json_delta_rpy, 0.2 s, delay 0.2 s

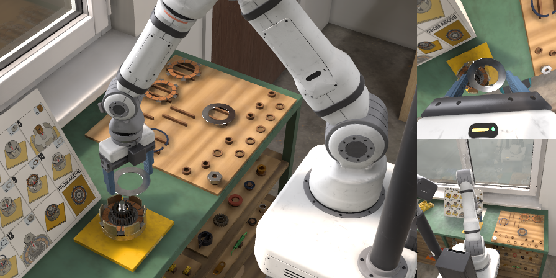R 485 160 124, 0 0 -100, -33 -94 0, 88. Base. Camera -191 1011 1192, 37 -65 -66, -86 -51 2

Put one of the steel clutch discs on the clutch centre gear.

{"arm": {"position": {"x": -2.9, "y": 11.7, "z": -16.0}, "grip": 0.75}}
